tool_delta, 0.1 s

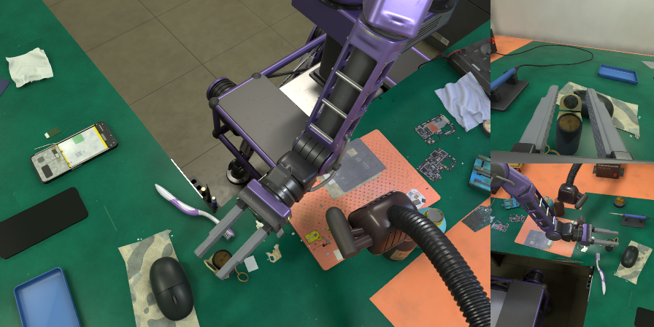R -53 657 220, -69 19 -70, -71 0 70, 38. Camera 738, 0 86 51, 100 1 0

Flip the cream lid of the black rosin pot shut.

R518510508500480501500
